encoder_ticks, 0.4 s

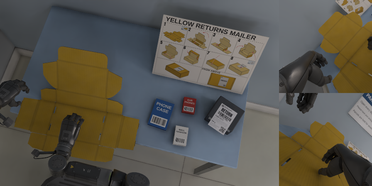R joints 39 20 -86 115 -36 -89 83, 420 12 818, 59 2 -80, 80 5 59, 24, tips 16 17 127, 21 56 125, 4 56 125, -12 57 122, -28 59 110. L joints 39 59 -40 131 38 -72 44, 446 216 917, 18 -3 -98, -96 24 -18, 40, tips 15 -19 125, 21 -74 126, 4 -74 126, -12 -75 122, -28 -79 110. Torso joints 274. Base. Camera 189 -330 2082, 31 7 -95, 24 -97 1
2488,2275,1065,3355,1634,1032,2991,24,16,17,127,21,56,125,4,56,125,-12,57,122,-28,59,110,2488,2716,1591,3538,2475,1233,2553,40,15,-19,125,21,-74,126,4,-74,126,-12,-75,122,-28,-79,110,274,0,0,2048

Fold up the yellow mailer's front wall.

2557,2353,1162,3438,1965,1062,2873,7,15,36,125,21,56,125,4,57,125,-12,57,122,-28,59,110,2281,2743,1592,3598,2171,1374,2693,27,16,-26,123,21,-70,125,4,-72,125,-12,-73,122,-27,-75,110,275,0,0,2048
